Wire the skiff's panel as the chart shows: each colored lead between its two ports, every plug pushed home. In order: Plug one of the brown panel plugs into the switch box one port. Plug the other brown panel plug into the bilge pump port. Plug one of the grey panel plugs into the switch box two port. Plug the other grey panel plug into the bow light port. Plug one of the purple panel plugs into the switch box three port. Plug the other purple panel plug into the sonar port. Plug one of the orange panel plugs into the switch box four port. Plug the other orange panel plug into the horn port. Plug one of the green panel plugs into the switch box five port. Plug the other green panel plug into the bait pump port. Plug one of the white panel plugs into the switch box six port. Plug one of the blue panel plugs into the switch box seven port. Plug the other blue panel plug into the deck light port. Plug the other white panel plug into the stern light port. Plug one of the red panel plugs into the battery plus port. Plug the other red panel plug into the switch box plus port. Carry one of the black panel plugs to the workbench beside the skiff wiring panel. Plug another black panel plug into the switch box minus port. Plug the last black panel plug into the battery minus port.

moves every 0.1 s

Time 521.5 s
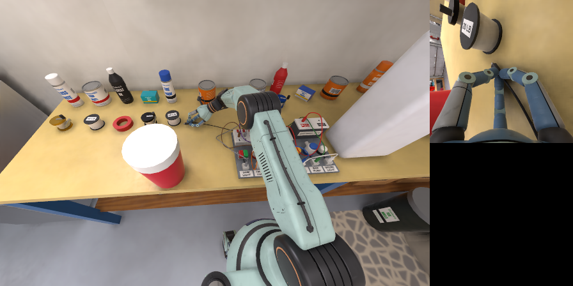C555 R464654398421561491561579507004t500486646i507500643m491500644e531571330 E495555

R503477499500500499500
R506467499501500497500
R512456498502500494500
R519447497503500492500
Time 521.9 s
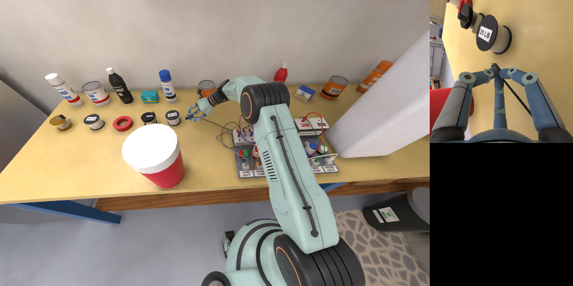C555 R467641398424565493564576508004t500486646i507500643m491500644e532560327 E495555

R527442496503501490500
R534443496502502487500
R539445495502503484500
R542448494503504482500
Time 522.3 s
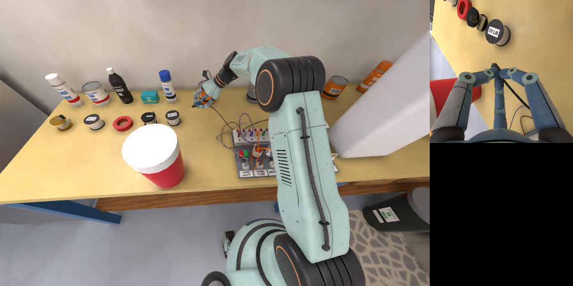C555 R481616396437578498577563509004t500486646i507500643m491500644e537541316 E495555

R546451494503506481500
R549454493503508480500
R552458493503510478500
R554461493503512477500
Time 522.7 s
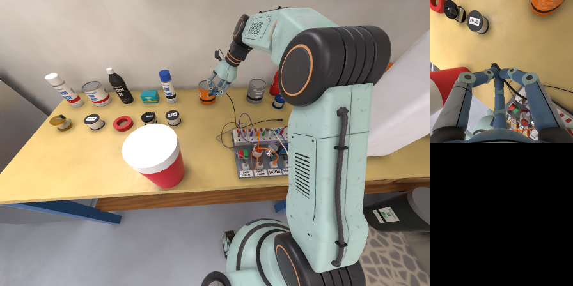C555 R503597393462592509593538501004t500486646i507500643m491500644e541526303 E495555

R556468492502513477500
R558475492502514477500
R561484492501516476500
R564492491500517475500
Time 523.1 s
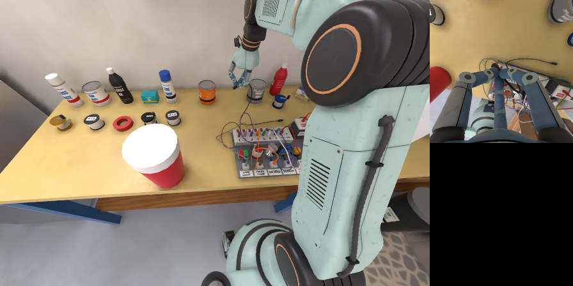C555 R529586390497599516598506481004t500486646i507500643m491500644e544519294 E495555

R564501490499517476500
R563508490497517477500
R562517489496516478500
R561524487494514480500
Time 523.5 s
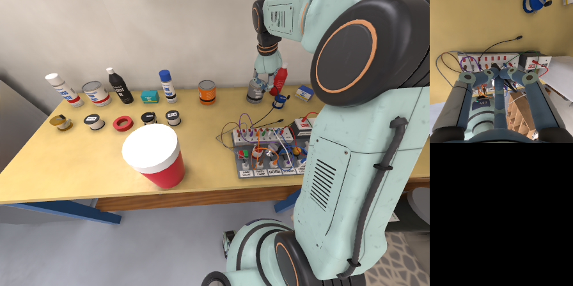C555 R558589385532594509587474458004t500486646i507500643m491500644e546518293 E495555

R556530485492512485500
R552536484491512489500
R548544483489511493500
R542548483488509496500
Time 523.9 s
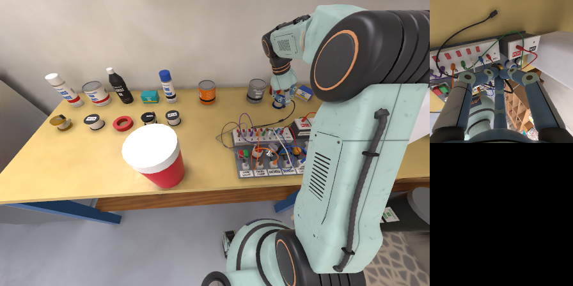C555 R581604377547588490573455449004t500486646i507500643m491500644e551524301 E495555

R533549485489507498500
R525547487490505499500
R516539490491503500500
R509531494493502500500
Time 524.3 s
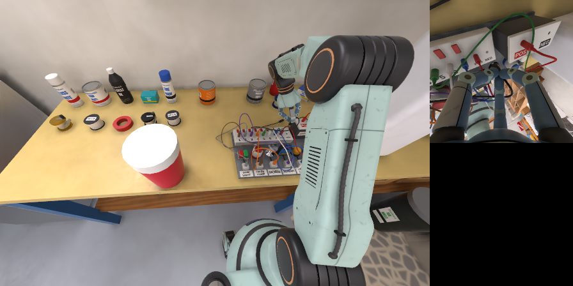C555 R592623371546584472568446451004t500486646i507500643m491500644e556533310 E495555

R505521497496501500500
R503512498
R501505499499500500500
hold
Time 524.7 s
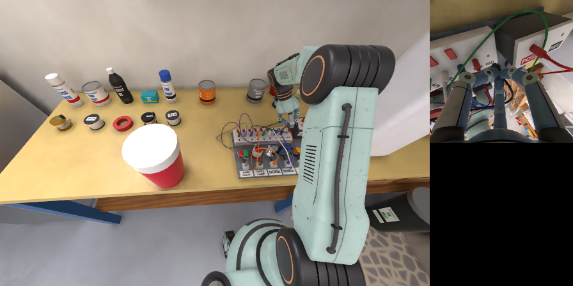C555 R594630370546583468568444452004t500486646i507500643m491500644e557536314 E495555

hold
hold
hold
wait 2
R500505501
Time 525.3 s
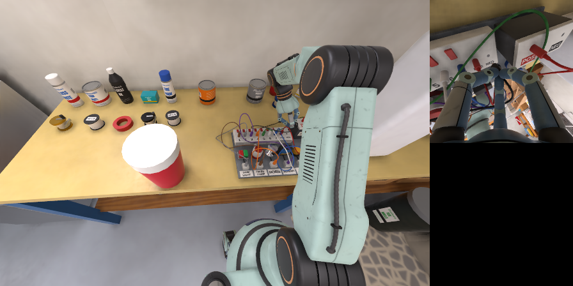C555 R594630370546583468568444452004t500486646i507500643m491500644e557537314 E495555

R499509503
R499512504
R499511504500500499500
R500508501
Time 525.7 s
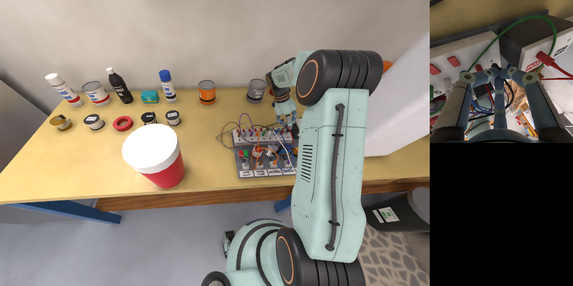C555 R593634371547582468567443452004t500486646i507500643m491500644e557539316 E495555

R500505499
R501503498
R501502498
R501503498
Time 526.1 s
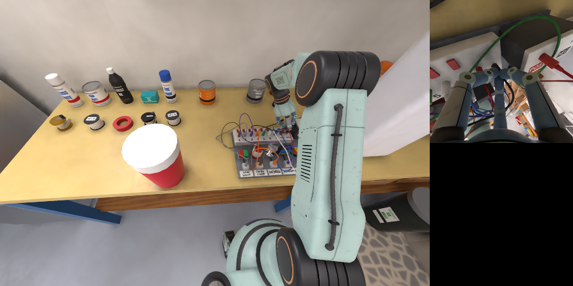C555 R594636371547582468567443452004t500486646i507500643m491500644e557540316 E495555

R500504498
R500504499
R500504501t500497501
R500504501t500495501
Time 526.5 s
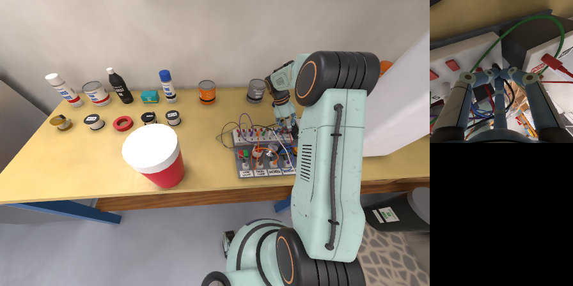C555 R594637371547582468567443452004t500486646i507501644m491501644e557540317 E495555

Rt500494502
hold
Rt500501500
Rt500503499
hold
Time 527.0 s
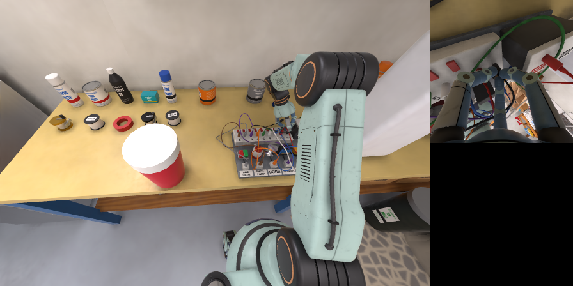C555 R594637371547582468567443452006t500483647i507501644m491501644e557540317 E495555

hold
R499504501
R499506501
R498508501
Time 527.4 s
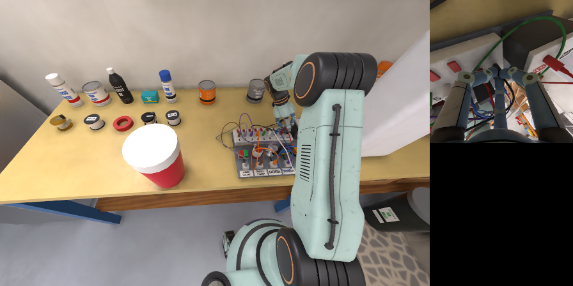C555 R593637371547582468567443452006t500484647i507501644m491501644e557541317 E495555

R498509502
R498510502
R498509502
Rm515493491
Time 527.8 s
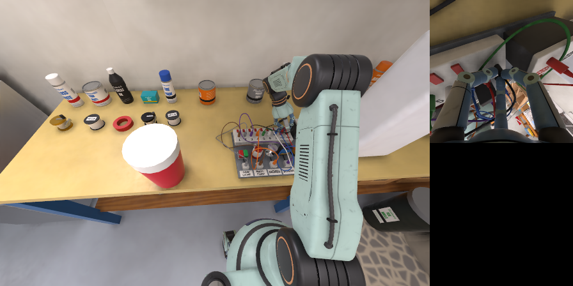C555 R593639372547582468567443453007t500484647i508504644m491504645e556542318 E495555

R499507501i486492491m515492490
hold
Ri486493492m515493491
Rt500495500i505504501m496504501
Rt500494500i515509503m487509502
R500505500i517510503m486509502
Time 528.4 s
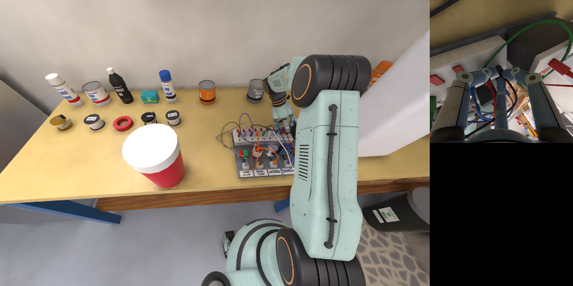C555 R592640372547582468567443453015t500481647i511507645m488507645e556542318 E495555

Ri515508502m487508502
R500498500i503502501m495503501
R500497500i497498500m501499500
R499496501m504497500
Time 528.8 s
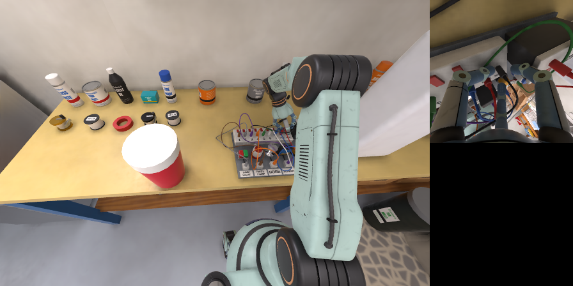C555 R592639371547582468567443452033t500478647i522513647m477514647e556542318 E495555

R497493502
R494487503
R490477506
R487469509
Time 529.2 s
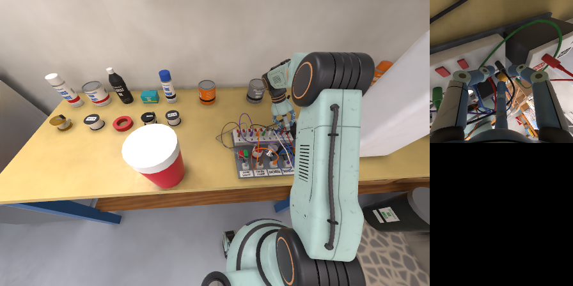C555 R590633373547583468567444452028t500478647i519511647m481511647e555540317 E495555

R484462511499499500500
R481456513498498501500
R483457512496493502500
R488465510493486503500
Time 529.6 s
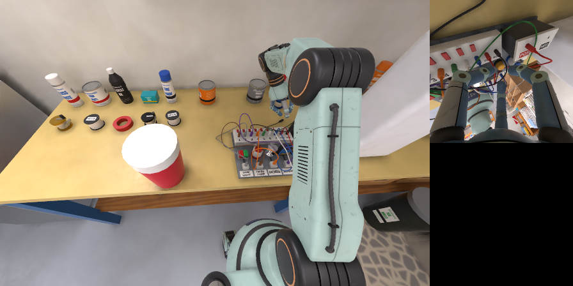C555 R582615378547582469571443458028t500478647i519511647m481511647e551538315 E495555

R492476509489479504500
R495485510486475505500
R496494511484472506500
R497501513483471506500
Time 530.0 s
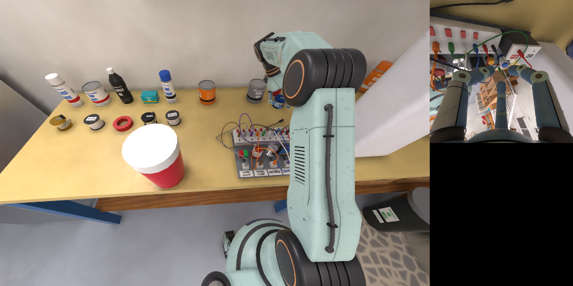C555 R580608383552580471583445497028t500478647i519511647m481511647e549539316 E495555

R497505513483471506500
R497508513483471506500
R497510512482471506500
R497511512482471505500
